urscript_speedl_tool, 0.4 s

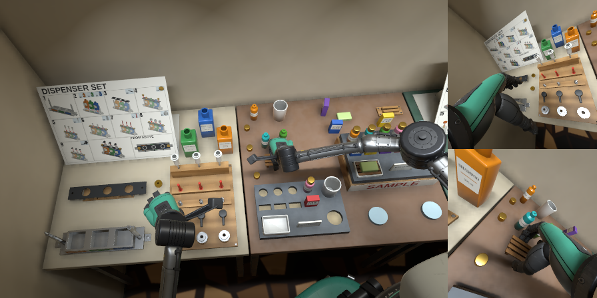R 119 1033 548, 0 100 0, -3 0 100, 52, tips 15 14 125, 24 81 125, 6 81 125, -10 40 66, -22 39 59. L -174 815 271, -1 100 0, 53 1 -85, 96, tips 15 12 123, 21 -106 124, 4 -106 125, -13 -107 122, -28 -104 102. Base. Camera 1056, -5 87 50, 100 6 0

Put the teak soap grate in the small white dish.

speedl(in_tool([0.000, 0.001, 0.004, 0.00, 0.00, 0.00]), a=5) # right
rq_move(112) # right
set_thumb([0.000, -0.001, 0.000]) # right
set_index([0.000, -0.004, 0.000]) # right
set_middle([0.000, -0.003, 0.000]) # right
set_ring([0.000, 0.002, 0.000]) # right
set_little([0.000, 0.000, 0.003]) # right
speedl(in_tool([0.000, 0.000, 0.000, 0.00, 0.00, 0.00]), a=5) # left
rq_move(0) # left
set_thumb([0.000, 0.000, 0.000]) # left
set_index([0.000, 0.000, 0.000]) # left
set_middle([0.000, 0.000, 0.000]) # left
set_ring([0.000, 0.000, 0.000]) # left
set_little([0.000, 0.000, 0.000]) # left
set_base([0.000, 0.000, 0.000])
